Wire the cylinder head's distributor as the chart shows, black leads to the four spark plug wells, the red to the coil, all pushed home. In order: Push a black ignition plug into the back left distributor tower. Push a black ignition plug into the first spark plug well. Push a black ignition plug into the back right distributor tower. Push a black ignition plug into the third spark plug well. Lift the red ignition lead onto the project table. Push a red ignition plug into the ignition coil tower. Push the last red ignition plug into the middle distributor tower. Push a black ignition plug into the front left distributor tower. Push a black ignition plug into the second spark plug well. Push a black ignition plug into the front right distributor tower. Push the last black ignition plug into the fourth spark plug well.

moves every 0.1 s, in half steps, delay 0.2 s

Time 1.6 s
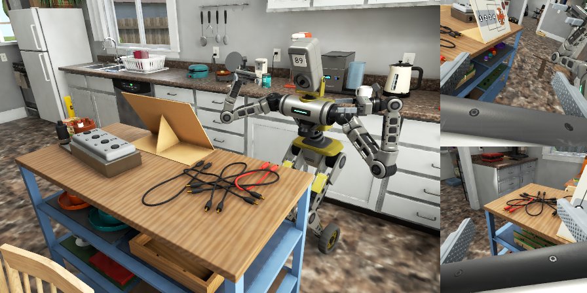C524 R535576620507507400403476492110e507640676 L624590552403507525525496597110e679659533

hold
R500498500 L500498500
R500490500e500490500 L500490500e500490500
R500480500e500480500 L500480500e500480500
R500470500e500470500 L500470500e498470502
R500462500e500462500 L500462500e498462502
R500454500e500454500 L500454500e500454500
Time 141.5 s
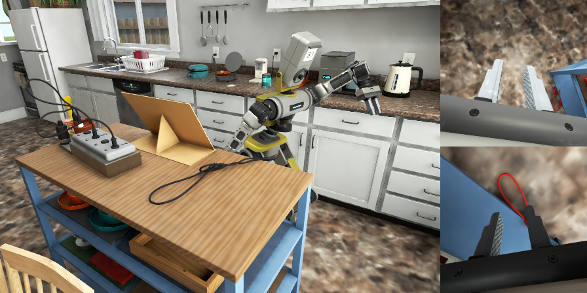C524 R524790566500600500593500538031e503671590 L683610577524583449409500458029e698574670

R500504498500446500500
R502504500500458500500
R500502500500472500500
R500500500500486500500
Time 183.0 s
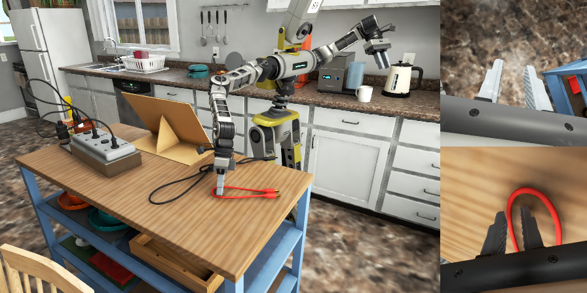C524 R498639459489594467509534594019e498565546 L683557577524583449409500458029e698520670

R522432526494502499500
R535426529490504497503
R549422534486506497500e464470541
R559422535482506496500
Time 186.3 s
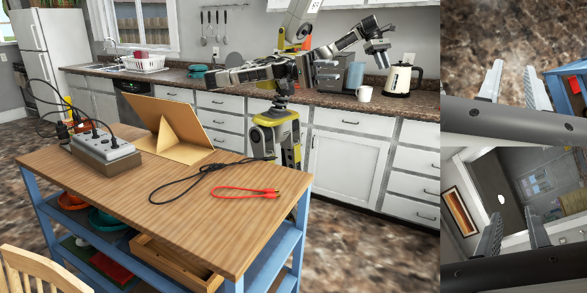C524 R597532476569482430525597500030e496559547 L683557577524583449409500458029e698520670

R623454664449430515500e539496468 Le498500500
R607482669452432522500e541494468
R591508665453438532500e544488470
R574534654453446538500e544486472
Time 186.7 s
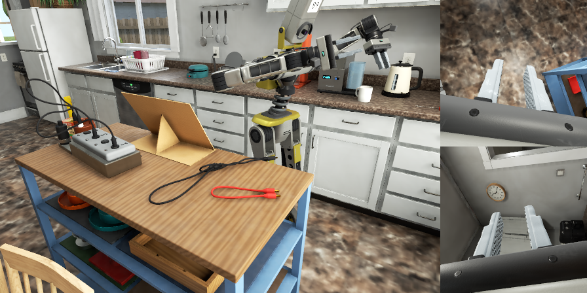C524 R620522505593472475523595479030e502558542 L683557577524583449409500458029e698519670

R558556635452454544500e546484474
R542574613452462548500e546484476
R530580584452472552500e544482478
R519580555452484550500e541478482
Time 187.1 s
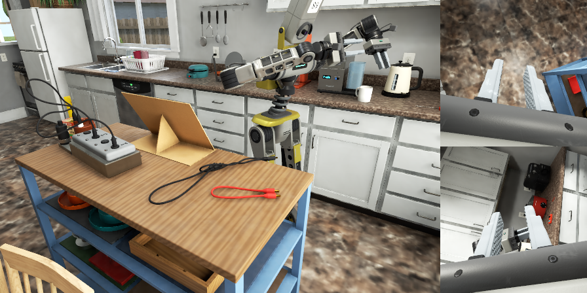C524 R635530536599500517509587452030e512555536 L683557577524583449409500458029e697520670

R510578527452494548500e541472486
R503566506454502546500e539472488
R499554486456510542500e541472490
R496538472457516534500e536476493
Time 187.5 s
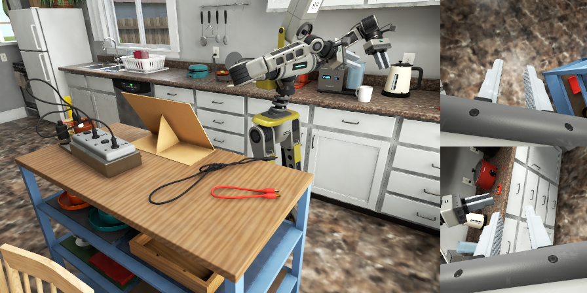C524 R638547546589542519486564425030e521550532 L683557577524583449409500458029e697520670

R495524464458520528500e532474495
R492510461462524523500e532478495
R492498459465524517500e530478497
R492490461469524513500e524482498
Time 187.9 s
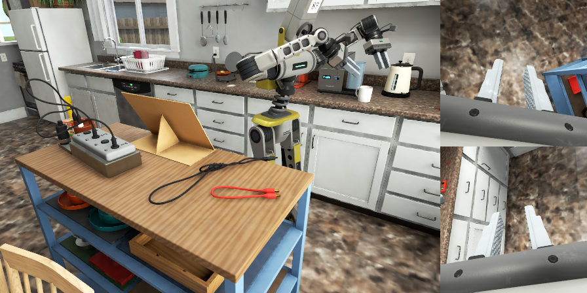C524 R637554540577564492464532412030e528545530 L683556577524583449409500458029e697520670

R491486465473522508500
R491484471476520506500
R494482478480516504500
R495486484484512501500
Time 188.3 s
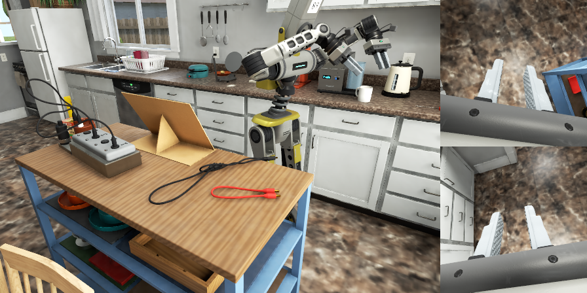C524 R635552532568565465447509416030e533541530 L683557577524583449409500458029e697520670

R497490488490508501500
R497494494496506500500 L500500500
R500496498
hold
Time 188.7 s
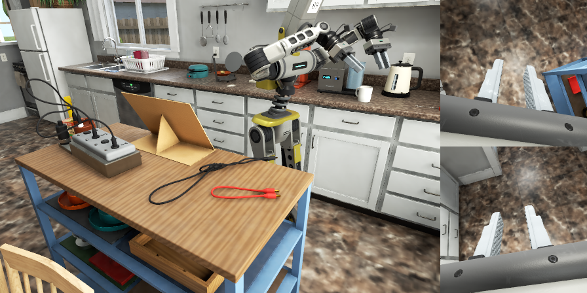C524 R635549529563562453440500420030e535538530 L683557577524583449409500458029e697520670

hold
hold
B494500493
B481500478
B465501459
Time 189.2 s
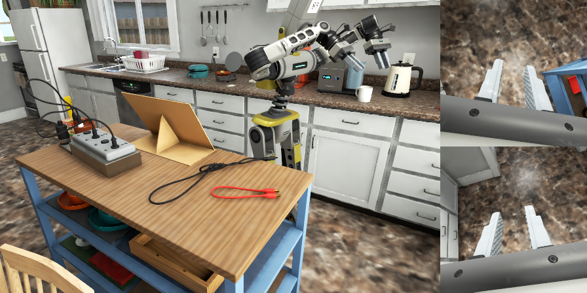C524 R635549529563562453440500420030e536538530 L683557577524583449409500458029e697520670

R490496505 L492496503 B454502446
B451503442
R498500500 B455502446
R504502498 B466502459
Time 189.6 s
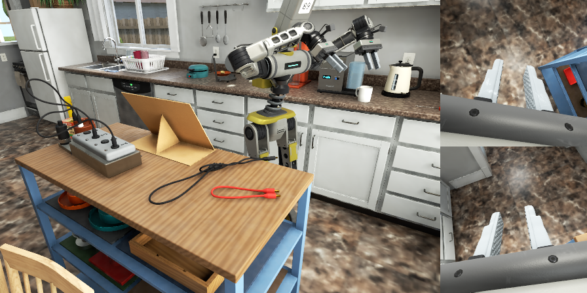C524 R614549534558562446432500427030e516538546 L667557576518583447405500467029e692520668

B482501477
L504502498 B499500491
R510504495 B513500490
L504502496 B525500480
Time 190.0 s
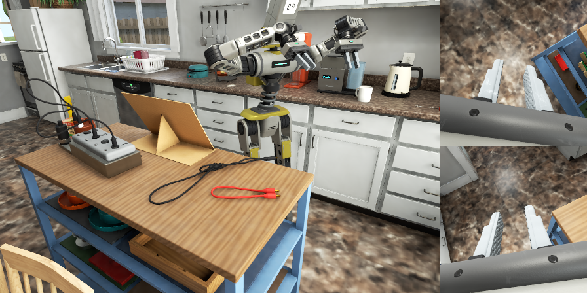C524 R590549544551561439423500436030e495538568 L649556580512583445402500479029e685520667

R500502496 B536499468
B545498459
R497502494 L499502494 B553497451
B559497445
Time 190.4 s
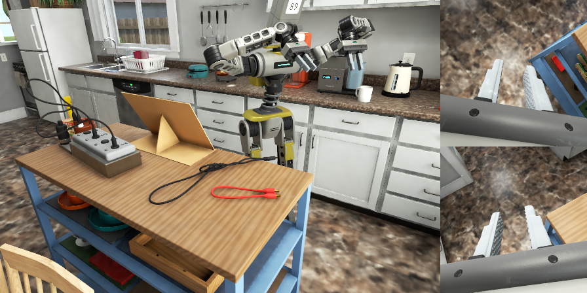C524 R588549534547561437420500441030e494538563 L648556567509583445401500485029e689520652

L498502498 B564497441
B566497439
B566496439
R498500500 B564496441
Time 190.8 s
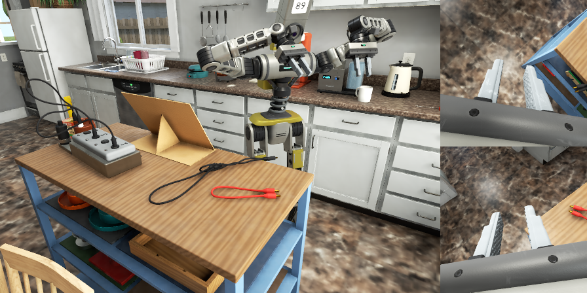C524 R576549509536562430411500454030e487538553 L640557532500583444400500501029e694520610

L498498500 B561496444
B555497450
B546498457
B536499466
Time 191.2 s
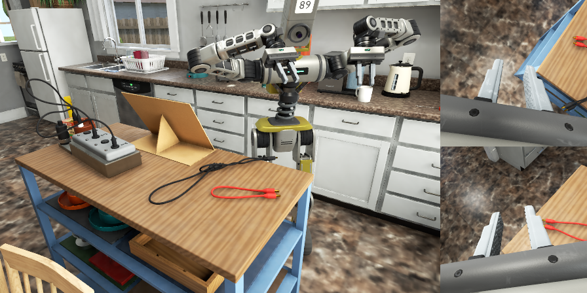C524 R557549484523562425404500470030e478538544 L624557495490583445402500518029e691520562

B526500476
R502498504 L502498504 B514500487
L504500504
hold
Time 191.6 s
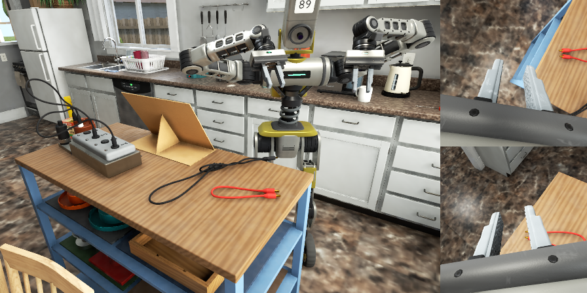C524 R544549471516562423402500481030e471538538 L612557474484583447404500529029e685520535

L500498504
hold
hold
hold
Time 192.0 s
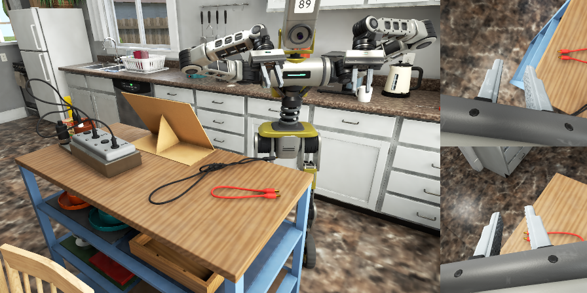C524 R543549471515562423402500481030e471538538 L611557474484583446404500529029e685520533

hold
Re500492504
Re497474516
Re498462524
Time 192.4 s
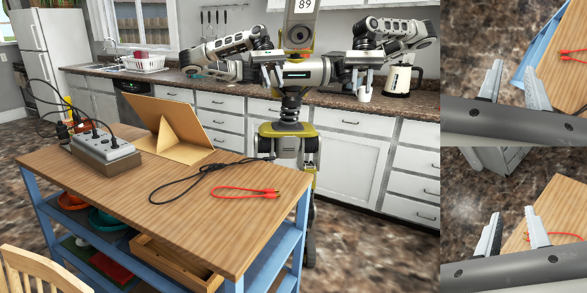C524 R543549471515562423402500481030e471538538 L611557474484583447404500529029e685520533

Re500456528
Re502456528
Re504458528
Re506458528
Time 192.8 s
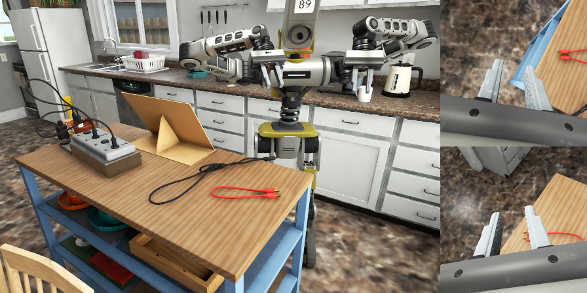C524 R543549471515562423402500482030e471531542 L611557474484583447404500530029e685520533

Re510456527
Re513456529
Re515458529
Re512470521
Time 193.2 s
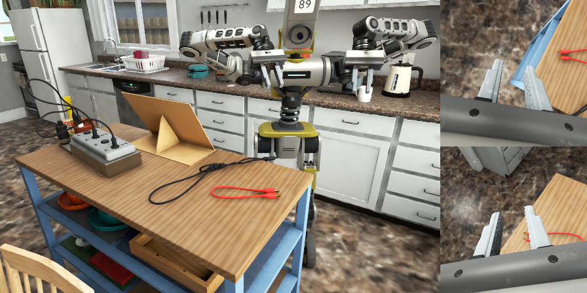C524 R543549470515562423402500482030e472521548 L611557473484583447404500530029e685520533

hold
hold
hold
R498510498504506500500
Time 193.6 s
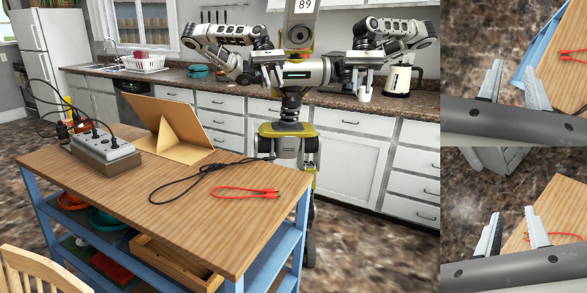C524 R543549471515562423402500481030e475515553 L611557474484583447404500530029e685520533

R494522497510514499500
R490542495518526498500
R486560495526538498500
R483574493534548497500e550480455
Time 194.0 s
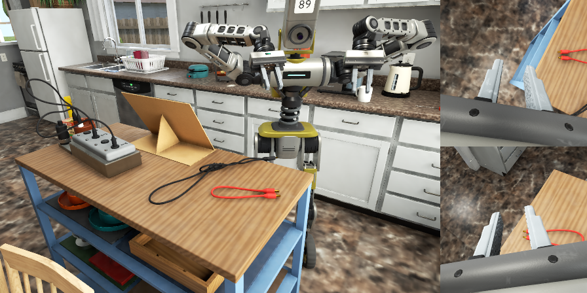C524 R543551470511564424401501486030e476515551 L611557474484583447404500530029e685520533

R481580494538552495500e556486449
R484582495537554491500
R484578497537556487500
R488572497534556481500
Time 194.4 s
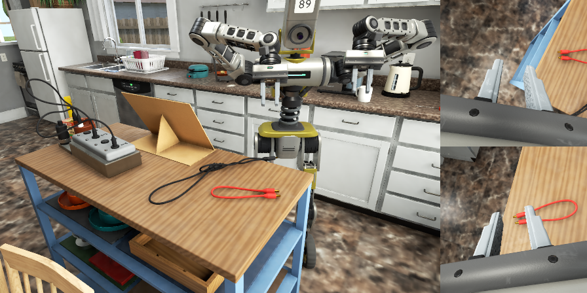C524 R539566469491580441402503520030e486511542 L611557474484583447404500529029e685520533

R490566499532556477500
R492564499532556475500
R494564499530556473500
R496564496528554471500
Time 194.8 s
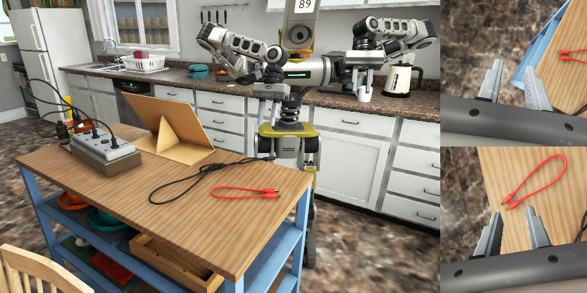C524 R536582468483594470419505559030e492516532 L611557473484583447404500529029e685520533

R497562494521554468500
R497560492517556464500
R499558492513556463500e472544497
R501558490511554463500e468542503
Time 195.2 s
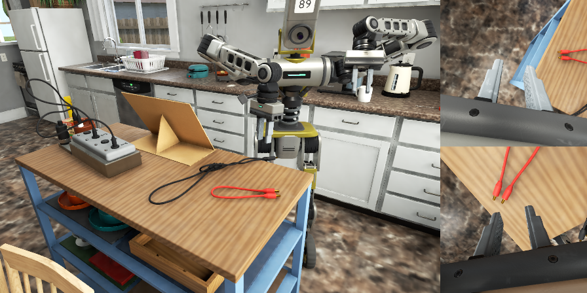C524 R535595468497600495451503587030e492526525 L611557473484583447404500530029e685520533

R501560490509552463500
R499564490505548465500
R499568490503540472500
R501564494502530480500
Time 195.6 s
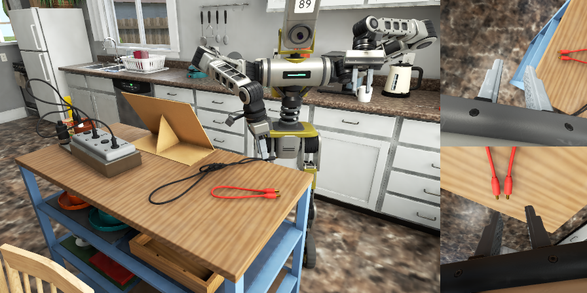C524 R536608466524597500491503600030e485536525 L611557473484583447404500530029e685520533

R502558496501520486500
R502542498499512492500
R500528500500506496500
R500514500
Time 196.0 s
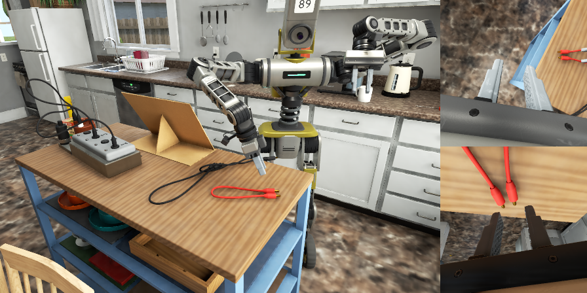C524 R536622464539592494515500599030e481546526 L611557473484583447404500530029e685520533

hold
hold
hold
R502504500500500498494
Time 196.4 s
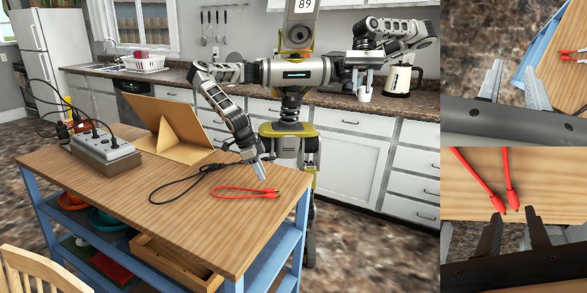C524 R536626464540591493518500598030e480548526 L611557473484583447404500530029e685520533

R504510500
R508516499
R512520499498500498500
R512526501
R512530501500498498500
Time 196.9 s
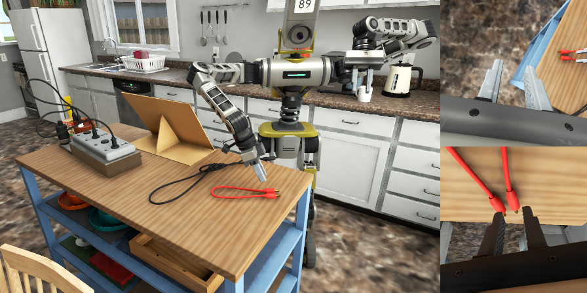C524 R537628464541591493518500598024e481549525 L611557474484583447404500530029e685520533

R516534499
R518538496500500498500
R516534497
R512528499
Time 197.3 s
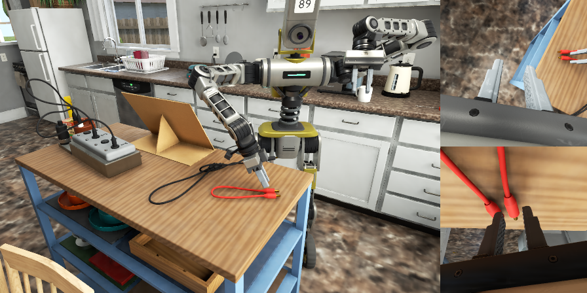C524 R540634464542590493517500599024e482553523 L611557474484583447404500530029e685520533

R510518499
R504510500498500500475
hold
R500502500500500500500
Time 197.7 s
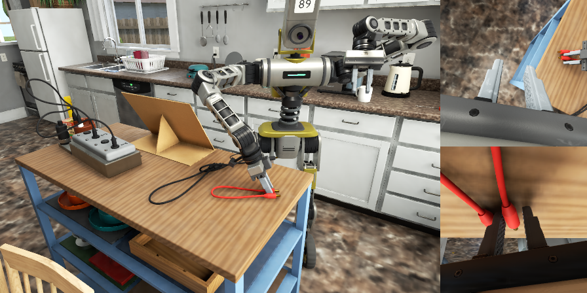C524 R543640464543590493517500599024e485556521 L611557473484583447404500530029e685520533

hold
R500498500
R498490502498494504500
R496480504495486507500
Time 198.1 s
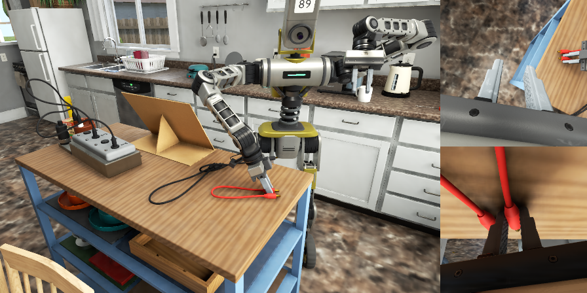C524 R543640463543590492517500599017e485557521 L611557474484583447404500530029e685520533

R493462509491476511500
R489448515489468515500
R485436517484458520500
R482432522482452524500
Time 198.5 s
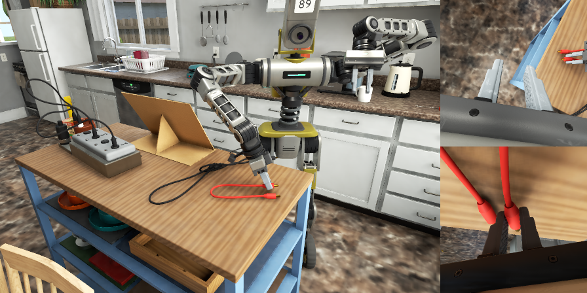C524 R541635465538592493504506600017e484553522 L611557473484583447404500530029e685520533

R480430526482450526500e492438523
R478434528482450526500
R477438530482448526500e481464530
R475442532482448524500e473480533 L498500500500500500504
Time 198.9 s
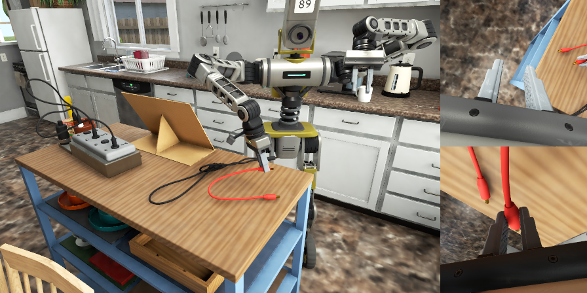C524 R538620470525596491467517593017e482541526 L611557473484583447404500530029e685520533

R475444532482450524500 L490508501498504502500
R475442530482450524500 L478520502496508502508
R477442530482450526500 L460536502494512505500
R477442530482450526500 L442550503491518507503
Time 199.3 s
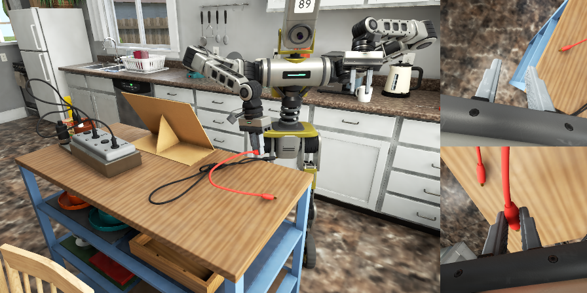C524 R532608477512598484432520571017e477535533 L610558474482582446405500531037e685520533

R477444530482450524500 L428562504489522509500
R479444530482450524500 L418570503487526511503
R480456528484456522500 L412574504487526511500e466524457
R482472524485462517500 L412574506487528511503e462528455
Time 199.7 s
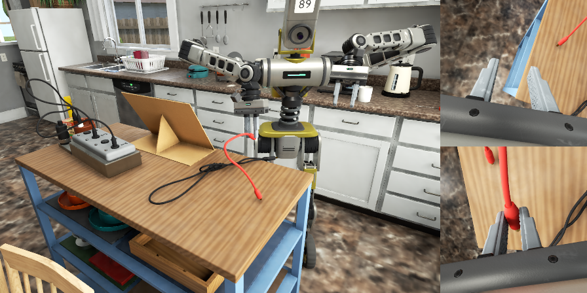C524 R527595483502596473408513538017e472530542 L597569474470577444410498544043e683523528

R484492520489470513500 L412574508485528511500e460540451
R487510517493478511500 L412574508485528513503e455554450
R491520513495486507500 L412574508487528513500e454562452
R495524508496492504500 L414572506487528511500e452572454
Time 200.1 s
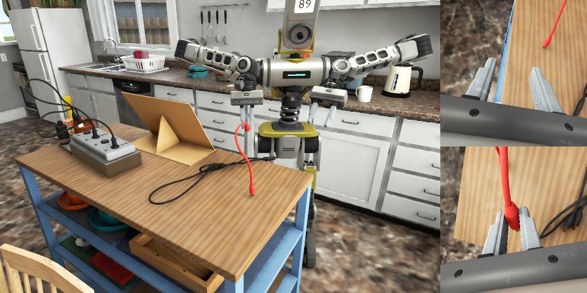C524 R523590488499593464401503512017e467529550 L578585475453568444421496562049e674530518

R497520506498496502500 L418574505485528511500e456584460
R498514504498498502500 L426574507485528513500e461590469
L442570505487524511500
L460560504489520509500
